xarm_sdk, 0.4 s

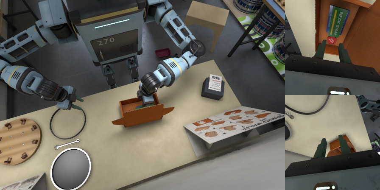R 345 -286 1032, 9 33 -94, -89 44 6, 36. L 425 48 998, 0 -19 -98, 100 -8 2, 36. Base. Camera 761 -58 1873, -39 12 -91, 31 95 -1
right.set_servo_cartesian([345.2, -285.9, 1032.3, 176.1, 19.6, -117.6])
right.set_gripper_position(277)
left.set_servo_cartesian([425.4, 47.5, 997.6, 179.0, 11.0, 85.0])
left.set_gripper_position(280)
base.move(0.0, 0.0, 0.0)

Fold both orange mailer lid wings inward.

right.set_servo_cartesian([399.1, -201.4, 1059.2, 176.8, 30.9, -107.4])
left.set_servo_cartesian([435.3, 135.0, 1039.6, 179.3, 23.0, 85.1])
base.move(-0.1, 0.0, 0.0)
